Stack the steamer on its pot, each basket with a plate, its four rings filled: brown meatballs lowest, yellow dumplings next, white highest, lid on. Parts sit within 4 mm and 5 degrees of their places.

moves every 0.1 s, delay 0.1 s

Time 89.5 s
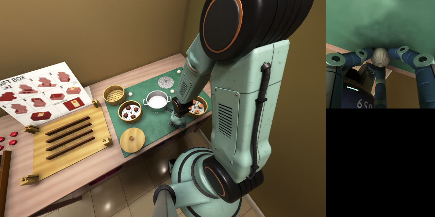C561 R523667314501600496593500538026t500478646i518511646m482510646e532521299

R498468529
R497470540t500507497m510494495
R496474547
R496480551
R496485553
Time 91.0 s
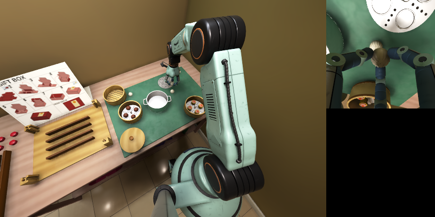C561 R517653392501600495593501537025t500479646i518510646m483510646e534542322

R497516534
R498511523
R499506511
hold
hold
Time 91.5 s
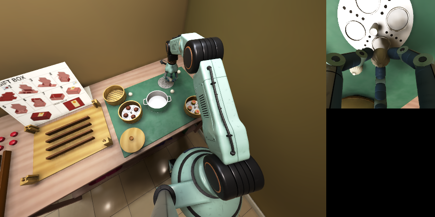C561 R516660405501600495593501537025t500479646i518510646m483510646e533559332

R500500500
R500502501
R500509501
R500517500
R499519499
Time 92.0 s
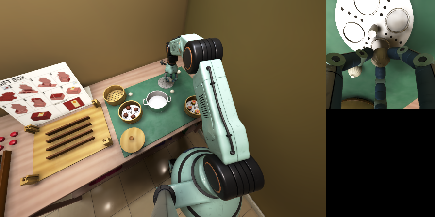C561 R516664405501600496593500537025t500479646i518510646m483510646e533561333

R499515500
R500508500
hold
hold
hold
R500501500t500504499i495497498m505497498
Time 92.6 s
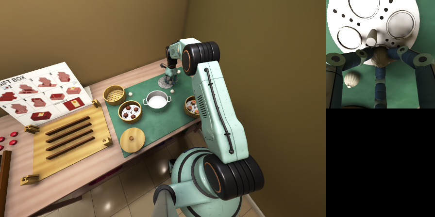C561 R516668405501600496593500537025t500479646i518510646m483510646e533563334

R500502500t500499500i499500500m501500500
Rt500498500i502501500m498501500
R500501500t500496500i504502500m497502500
R500495500t500490500i511506501m490506500
R500486498t500490500i512507501m489507500
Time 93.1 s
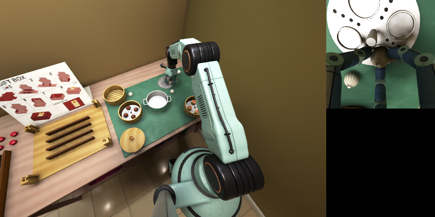C561 R516667405501600496593500537035t500473646i522512646m479512646e533563334

R501478489501500500500t500494500i508505500m492505500
R503475476502500501500i503502500m497502500
R505483463502500501500
R506494456502500501500
R505499462
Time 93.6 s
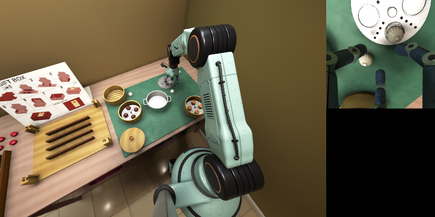C561 R518658391500600500593500538051t500467646i529517646m471516647e535544323

R504500474
R502501487500500500500
hold
hold
hold
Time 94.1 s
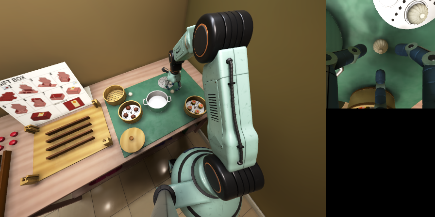C561 R519658384500600501593500538051t500467646i529517647m471516647e535539320

R500508500t500505500i496498500m504498500
R500515500
R500519500t500505500i496498500m504498500
R500519500t500505500i496498500m504498500
R500517500t500505500i496498500m504498500
